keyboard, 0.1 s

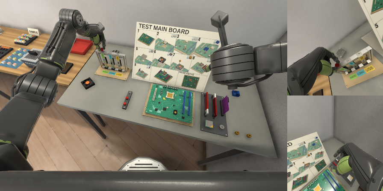R 245 314 326, -9 82 56, 97 -5 23, 19, tips 15 23 125, 15 70 125, 6 44 74, -10 40 66, -21 39 60. L -233 432 603, -1 100 0, -24 0 -97, 0, tips 7 -38 124, 25 -56 126, 7 -45 69, -10 -42 62, -21 -41 56. Base. Head 0 56. Camera 587, 0 83 56, 100 0 0

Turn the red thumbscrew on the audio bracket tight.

L> thumb 1 2 0 index -1 -2 0
